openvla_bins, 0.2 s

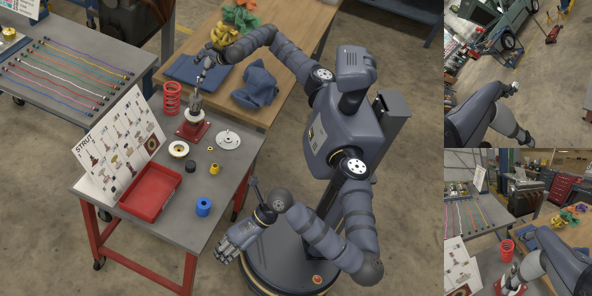R -95 -315 1790, -57 61 55, -22 -76 61, 96, tips 15 -12 123, 23 103 125, 6 106 125, -10 40 66, -22 39 59. L 37 290 1302, -11 64 76, 86 -32 40, 96, tips 15 12 123, 21 -106 124, 4 -106 125, -13 -107 122, -28 -104 102. Base. Camera 1512, 11 -65 -76

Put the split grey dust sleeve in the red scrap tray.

128 134 135 128 128 128 218 128 140 130 128 117 129 128 118 128 128 128 128 128 128 128 128 128 128 128 128 128 255 128 128 128 128 128 128 128 128 128 128 128 128 128 128 128 128 128 128
